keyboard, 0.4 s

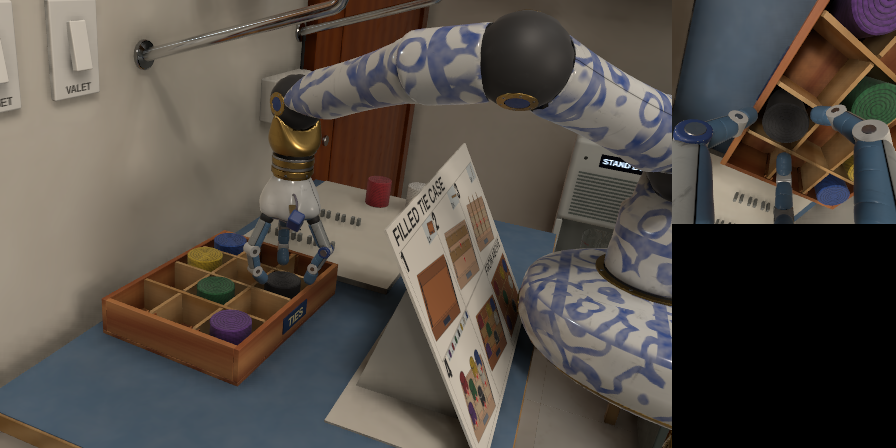R -33 435 851, 0 100 0, -93 0 37, 63, tips 0 -40 147, 34 20 147, -34 19 146. Base. Camera 1337, 4 39 92, 100 -10 0

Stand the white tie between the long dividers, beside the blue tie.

> d24 r19 w42 z6 thumb 0 -3 0 index 2 2 0 middle -3 2 0
